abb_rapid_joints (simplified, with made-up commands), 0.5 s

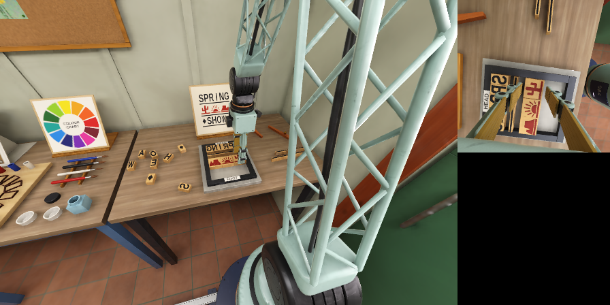R joints 17 15 135 0 30 -90, 499 -141 71, 0 0 -100, -96 29 0, 68. Torso joints 9. Base. Head -29 43. Camera 52 169 584, 64 -36 -68, -49 -87 0
MoveAbsJ [16.7,15.3,134.5,0.1,30.2,-89.7], v10, fine, tool0;
g_MoveTo 68.0;
Set_torso [9.5];
Set_base [0.0,0.0,0.0];
Set_head [-29.5,43.0];

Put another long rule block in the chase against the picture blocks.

MoveAbsJ [16.7,13.8,133.6,0.1,32.7,-89.7], v40, fine, tool0;
Set_base [0.0,0.1,0.0];
Set_head [-29.3,43.0];
